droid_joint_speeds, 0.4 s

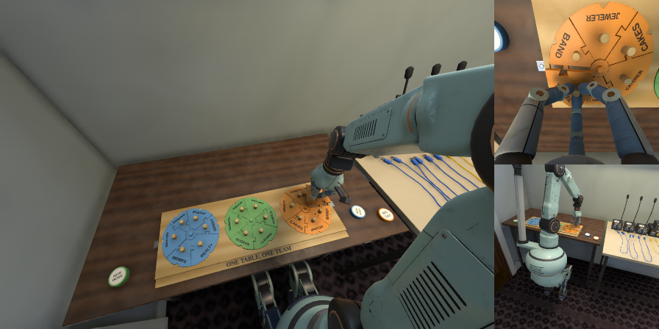R joints 21 -1 128 7 42 -86, 308 -119 843, 0 0 -100, 50 87 0, 7, tips 0 -12 146, 10 6 146, -10 6 146. Torso joints 121. Base. Head -13 50. Camera 65 193 1367, 63 -14 -76, -22 -98 0

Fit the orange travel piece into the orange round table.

[0.00, 0.04, 0.02, 0.01, -0.07, -0.02, 1.00, 0.000, 0.000, 0.000, 0.000, 0.000, 0.000, 0.000, 0.000, 0.000, 0.000, 0.000, 0.000, 0.000, 0.00, 0.00]
